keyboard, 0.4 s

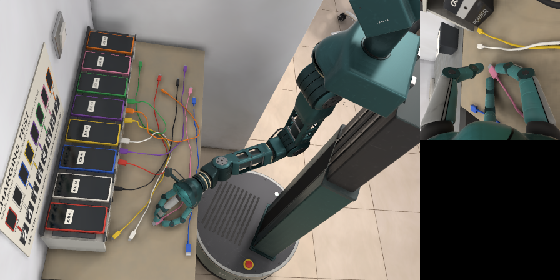R 51 1207 375, -65 53 -55, 40 85 34, 25, tips 0 -23 152, 18 10 152, -18 10 152. Base. Camera 1228, 15 87 47, 99 -17 0

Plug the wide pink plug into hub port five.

> f2 x11 thumb 0 7 0 index -8 -5 0 middle 8 -5 0
